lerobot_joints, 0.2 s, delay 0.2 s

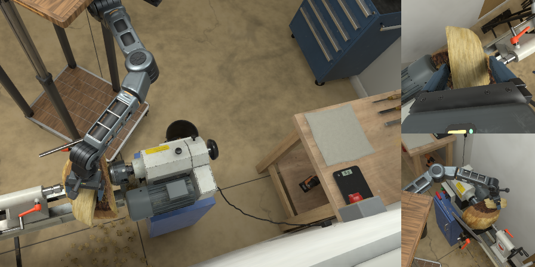R joints 30 103 101 65 78 66 -28, 655 -665 1226, 5 -33 -94, -92 -39 9, 94. Torso joints 493. Camera 978 -786 2394, -6 42 -91, 88 45 15
{"j1.pos": 30.2, "j2.pos": 103.1, "j3.pos": 101.5, "j4.pos": 65.3, "j5.pos": 77.6, "j6.pos": 66.1, "j7.pos": -28.3, "grip.pos": 100, "t1.pos": 493.1}

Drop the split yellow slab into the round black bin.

{"j1.pos": 30.8, "j2.pos": 102.3, "j3.pos": 101.9, "j4.pos": 64.5, "j5.pos": 78.0, "j6.pos": 65.6, "j7.pos": -28.0, "grip.pos": 100, "t1.pos": 493.1}
